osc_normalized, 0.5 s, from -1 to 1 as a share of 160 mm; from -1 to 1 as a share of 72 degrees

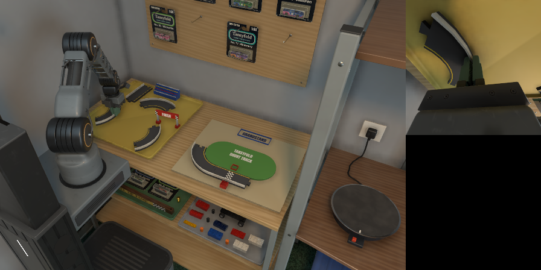R 485 237 26, 1 0 -100, 15 -99 0, 3. Base. Camera -428 -750 975, 66 37 -65, 49 -87 0

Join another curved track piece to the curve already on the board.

[0.002, 0.002, 0.147, 0.000, 0.000, 0.000, 0.92, 0.000, 0.000, 0.000]
